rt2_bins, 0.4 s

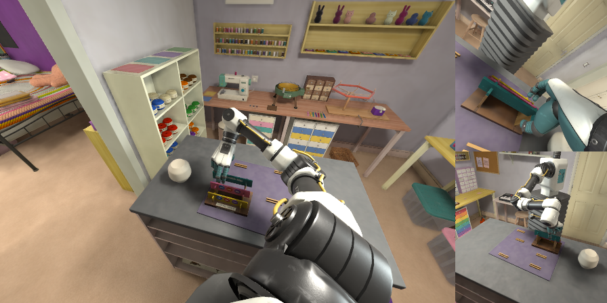R 350 -397 127, 3 12 -99, -36 93 11, 52, tips 15 14 124, 24 80 126, 6 80 125, -10 41 65, -21 40 59. Base. Head -49 41. Camera 41 -56 655, 49 -57 -66, -76 -65 0

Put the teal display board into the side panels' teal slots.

0 128 127 167 128 128 128 117 128 128 128 128 128 128 128 128 128 128 127 128 128 127 129 128 128 128 128 128
